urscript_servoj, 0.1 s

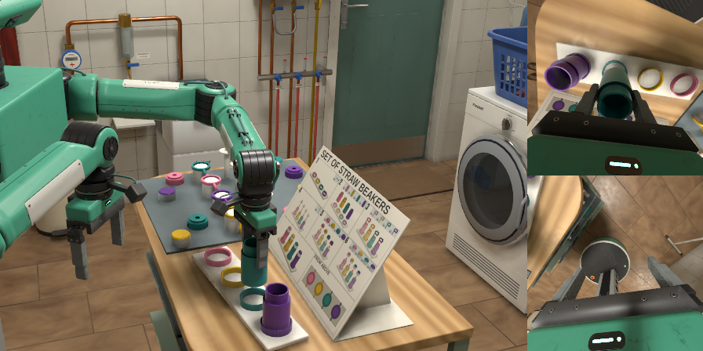R joints 100 68 -81 140 -74 99 -94, 362 -269 269, 0 0 -100, -21 -98 0, 110. L joints 87 14 -91 84 87 -87 105, 607 -20 136, 0 0 -100, -55 83 0, 57. Torso joints 646. Base. Camera 737 -1224 873, -8 91 -41, 99 10 2
servoj([1.7369, 1.1796, -1.4063, 2.4442, -1.2892, 1.7266, -1.6428]) # right
rq_move(0) # right
servoj([1.5146, 0.2368, -1.5948, 1.4735, 1.5137, -1.5251, 1.8241]) # left
rq_move(123) # left
set_torso([0.646])
set_base([0.000, 0.000, 0.0000])

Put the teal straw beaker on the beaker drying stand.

servoj([1.5131, 0.2369, -1.5953, 1.4716, 1.5125, -1.5243, 1.8225]) # left
rq_move(145) # left
